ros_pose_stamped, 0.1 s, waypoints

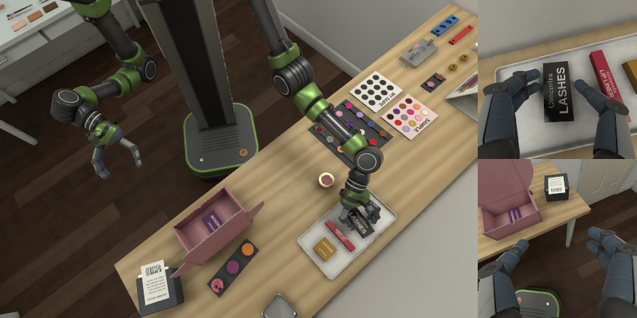R 470 -249 219, 76 11 -64, 14 -99 0, 92, tips 0 -55 146, 12 54 146, -12 54 146. L 735 488 32, 62 25 -74, 22 -97 -14, 53, tips 0 35 145, 12 -35 147, -12 -35 147. Base. Camera 821 146 941, -40 -3 -92, 15 98 -10
right_pose: {position: {x: 0.4699, y: -0.2492, z: 0.2192}, orientation: {x: -0.904, y: -0.062, z: -0.423, w: 0.030}}
right_gripper: {position: 0.0919}
right_thumb: {thumb_x: 0.0000, thumb_y: -0.0549, thumb_z: 0.1455}
right_index: {index_x: 0.0115, index_y: 0.0541, index_z: 0.1462}
right_middle: {middle_x: -0.0115, middle_y: 0.0541, middle_z: 0.1462}
left_pose: {position: {x: 0.7351, y: 0.4883, z: 0.0323}, orientation: {x: -0.930, y: -0.079, z: -0.344, w: 0.103}}
left_gripper: {position: 0.0529}
left_thumb: {thumb_x: 0.0000, thumb_y: 0.0354, thumb_z: 0.1454}
left_index: {index_x: 0.0115, index_y: -0.0347, index_z: 0.1465}
left_middle: {middle_x: -0.0115, middle_y: -0.0345, middle_z: 0.1465}
base: {forward: 0.0000, left: 0.0000, turn_left: 0.000}

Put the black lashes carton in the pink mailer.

right_pose: {position: {x: 0.4692, y: -0.2496, z: 0.2191}, orientation: {x: -0.904, y: -0.061, z: -0.423, w: 0.030}}
right_gripper: {position: 0.0916}
right_thumb: {thumb_x: 0.0000, thumb_y: -0.0547, thumb_z: 0.1450}
right_index: {index_x: 0.0115, index_y: 0.0542, index_z: 0.1461}
right_middle: {middle_x: -0.0115, middle_y: 0.0542, middle_z: 0.1461}
left_pose: {position: {x: 0.7348, y: 0.4886, z: 0.0223}, orientation: {x: -0.930, y: -0.081, z: -0.344, w: 0.104}}
left_thumb: {thumb_x: 0.0000, thumb_y: 0.0357, thumb_z: 0.1454}
left_index: {index_x: 0.0115, index_y: -0.0351, index_z: 0.1465}
left_middle: {middle_x: -0.0115, middle_y: -0.0343, middle_z: 0.1458}
base: {forward: 0.0001, left: 0.0002, turn_left: 0.000}
